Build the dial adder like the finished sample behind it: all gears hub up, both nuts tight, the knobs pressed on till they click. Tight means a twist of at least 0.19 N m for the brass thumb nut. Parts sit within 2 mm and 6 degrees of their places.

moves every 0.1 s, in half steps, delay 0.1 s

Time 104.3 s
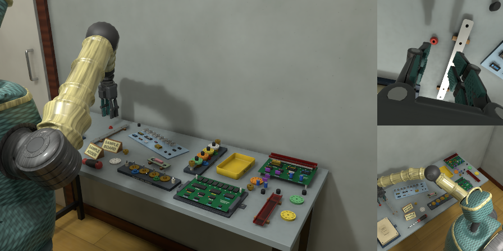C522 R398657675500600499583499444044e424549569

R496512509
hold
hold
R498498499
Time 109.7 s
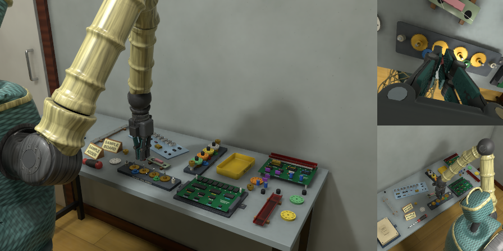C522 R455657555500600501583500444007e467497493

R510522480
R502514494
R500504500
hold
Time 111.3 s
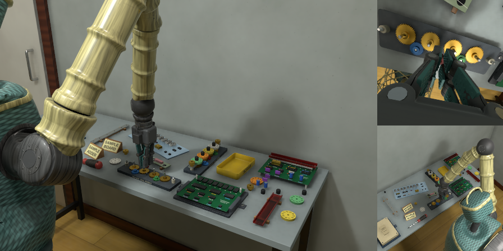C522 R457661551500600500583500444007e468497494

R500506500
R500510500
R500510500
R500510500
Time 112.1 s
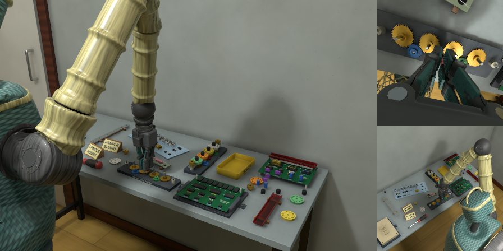C522 R457664551500600500583500444007e467499498

R500510500
R500510500
R499510502
R500510500
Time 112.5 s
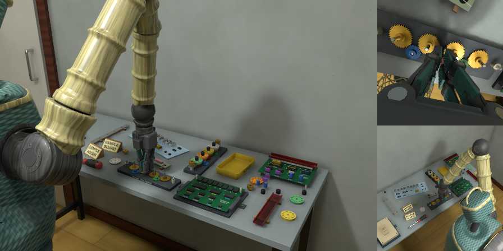C522 R457666551500600500583500444007e466499501

R500508500
R500510500
R500512500
R500510500
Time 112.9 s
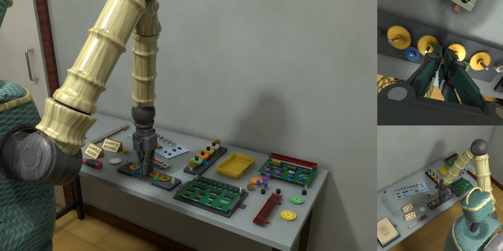C522 R457668551500600500583500444007e466500503

R501510498
R501508498
hold
hold
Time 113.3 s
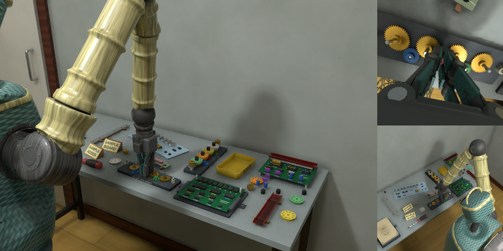C522 R457670551500600500583500444007e466501506

R500500500
hold
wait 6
R500500500500500500510
R500500500500500500504
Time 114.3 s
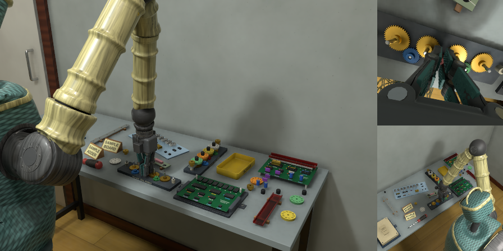C522 R457670551500600500583500444007e465501505

hold
hold
R500498500
R498488499
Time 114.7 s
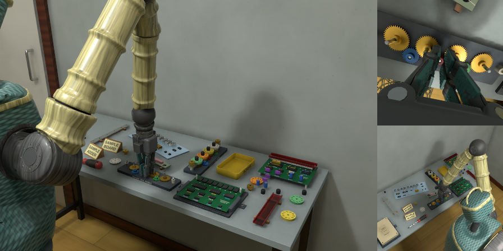C522 R457670551500600500583500444011e465501505

R498476499
R501464498
R498454506500500500537
R482452530
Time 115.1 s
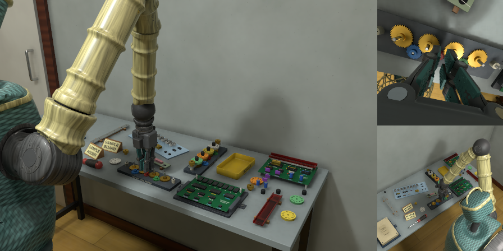C522 R457664551500600500583500444011e466499500

R467456558
R456472582e489506528
R452488593e487516553
R451496597e480520565
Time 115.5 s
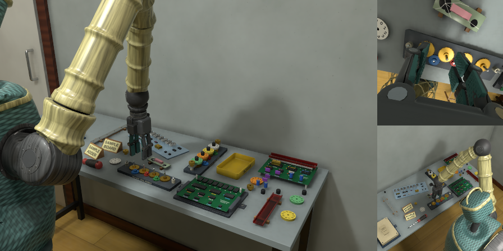C522 R450656565500600500583500444048e464497498

R449498596e477522566
R447500595502498501500e477524566
R449502596e475526566
R451500597e474530565
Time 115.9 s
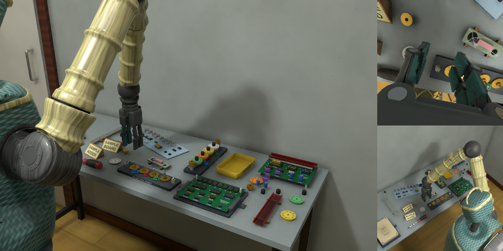C522 R439656586500600500583499445048e459502513

R451500597e472530562
R449500596e472532562
R449500596e470534562
R450500594502498501500e469536559
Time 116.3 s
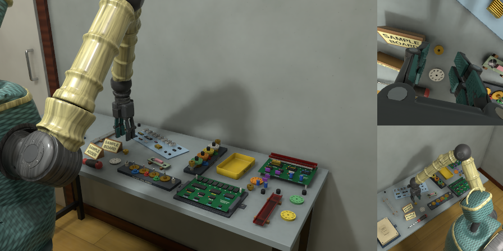C522 R428656607500600499583500445048e453509527

R449500596e467540558
R451500597e466542558
R451500595e466544558
R451500595e466546558
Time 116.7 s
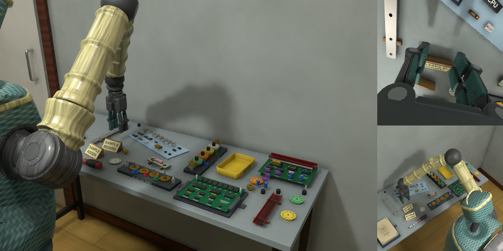C522 R416656628500600499584500445048e446517540

R450502594e462548556
R451506595e460554555
R454514589503498499500e460558555
R466534566
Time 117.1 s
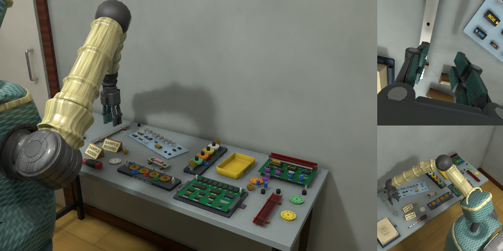C522 R406657649500600499584500446048e438529553

R480550542
R490548520502500501500
R498532506
R502514501
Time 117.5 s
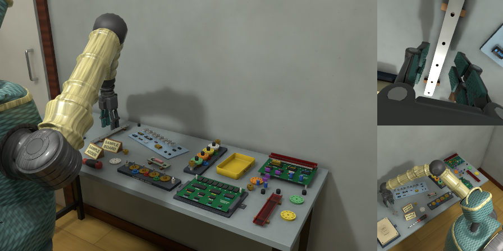C522 R401666657500600500584500446048e432540562

hold
hold
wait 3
R501498498
hold
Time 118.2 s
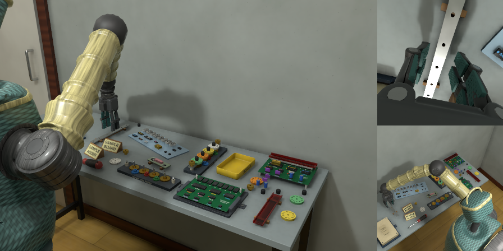C522 R401667657500600500584500446048e432541563

hold
hold
R499506497500498500489
R498514495
R497522497500498500500
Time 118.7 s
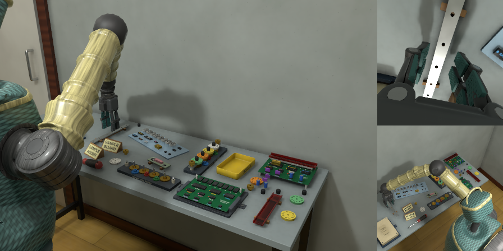C522 R401667657500600500585500447046e432540563

R498528499
R500524500
R500514500
hold
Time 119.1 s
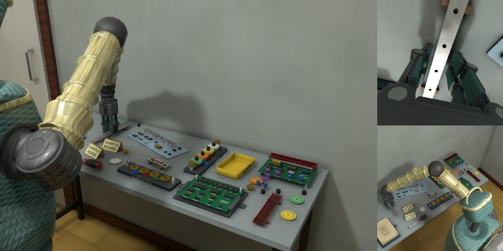C522 R401673656500600500585500447037e432543564

R498500499
R498500499500500500497
hold
R500498500500500500480
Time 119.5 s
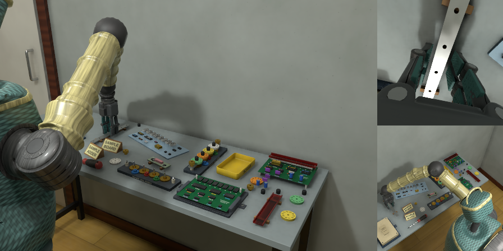C522 R401673656500600500585500447035e432543564

hold
hold
hold
R500498500
R500486500
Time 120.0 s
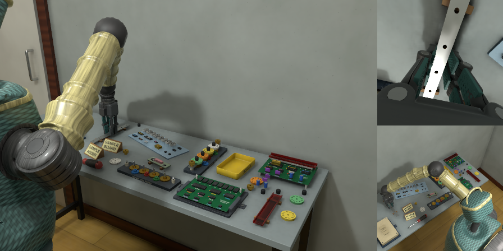C522 R401673656500600500585500447023e432543564

R500470500
R499454497e507478486
R502446494500498500500
R514444475500484500500
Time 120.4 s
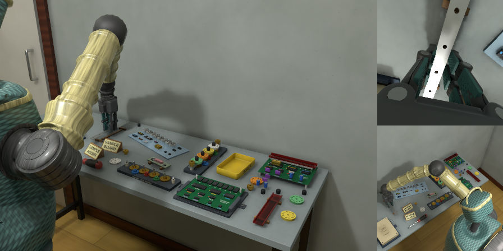C522 R401667656500600500585500447023e432540562

R526448452498470499500
R539464429498464499500
R549482416498464499500e569458447
R551494410500464500500
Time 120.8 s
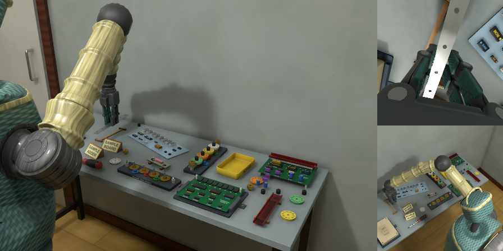C522 R406657647500600500593500464023e440530554

R551498410497464501500
R549498409498464499500
R551500410498464499500
R551500410498464499500e569480441
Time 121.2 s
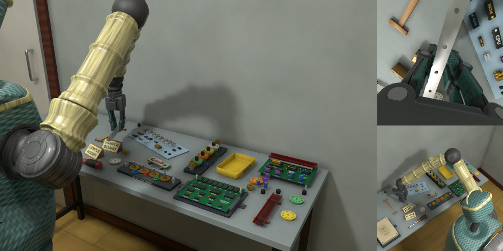C522 R418656627500600501600500491023e455522541

R551500410498464499500e570486439
R551502410498464499500e567486435
R548500411498464499500e563488434
R551500410498464499500e563490430
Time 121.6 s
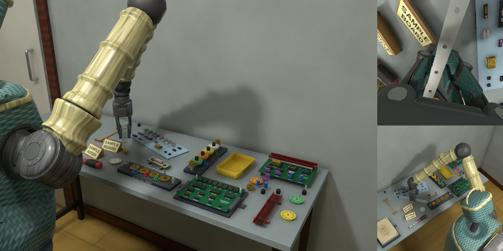C522 R429656607500600501598500519023e470518527

R551500410498464499500e563494428
R551500410498464499500e563496423
R551500410498464499500e562500421
R551500410498464499500e561502416
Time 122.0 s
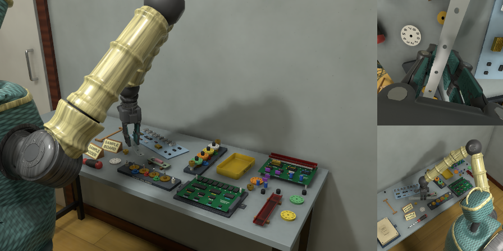C522 R440656587500600500589500545023e484516510

R551500410498464499500e558506413
R550502412500466500500e557510410
R549506414498466499500e555516412
R543512426499464497500e548520424
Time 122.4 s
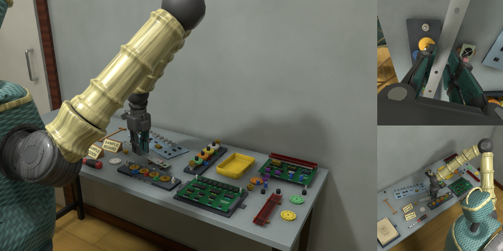C522 R451656568499600501573500568023e497517491

R533520440499466497500
R522522463498480499500
R509520482
R502512494
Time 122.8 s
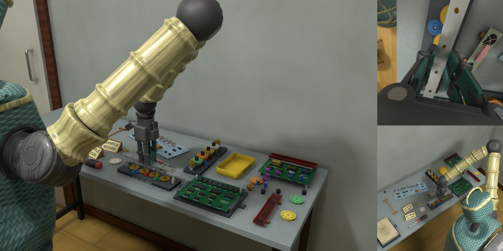C522 R459660554500600500556500583023e506522478

hold
R499498502
hold
hold
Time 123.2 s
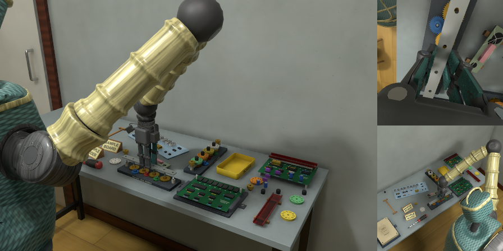C522 R459662554500600500556500583023e506522478

hold
hold
R497500501
hold
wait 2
